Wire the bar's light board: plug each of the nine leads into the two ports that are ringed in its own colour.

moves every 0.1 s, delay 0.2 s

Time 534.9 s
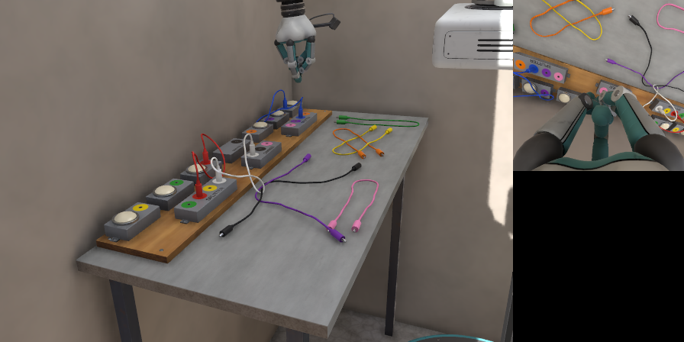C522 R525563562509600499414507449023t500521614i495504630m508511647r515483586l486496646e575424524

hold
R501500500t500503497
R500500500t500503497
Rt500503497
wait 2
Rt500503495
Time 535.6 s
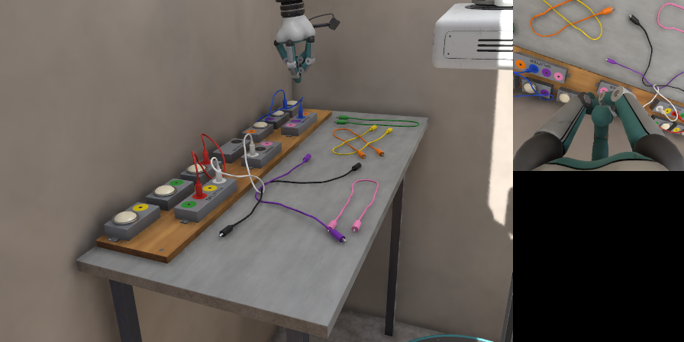C522 R525563562509600499414507449023t500521614i495505630m508511647r515483586l486496646e575424524

hold
Rt500503496
hold
Rt500503497
Rt500503497
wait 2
R507506487501494496500
R513513473503488491500t500503495
R517519462505481486500
R518521457508475483500t500503496
R519523455509472483500
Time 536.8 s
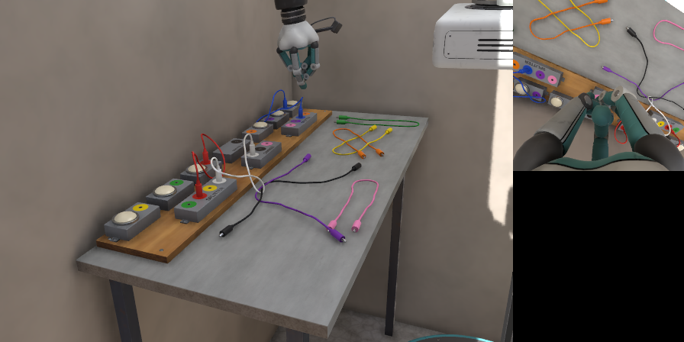C522 R528567555517598503422516439023t500521613i495505630m508511647r515483586l486496646e572425522

R519523457509471484500t500503497
R519522460509470485500t500503497
R519522461509469486500t500503497
R518523462509469487500
R518524464508469488500
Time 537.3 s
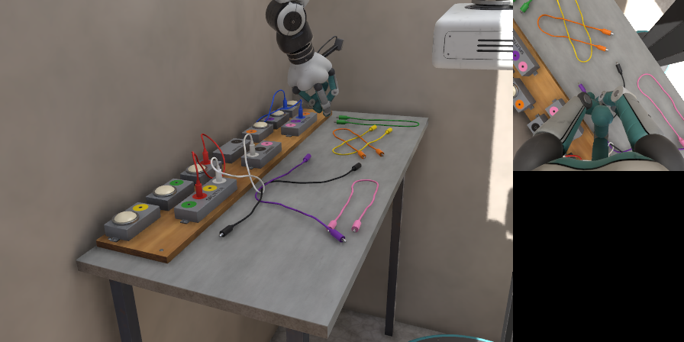C522 R538579533536587534471545415023t500521615i494505630m508511647r516483585l486496646e559431507

R517525468507472489500t500503495
R515524473505476490500
R511523480503483493500t500503496
R508520487502490495500
R505513494t500503497
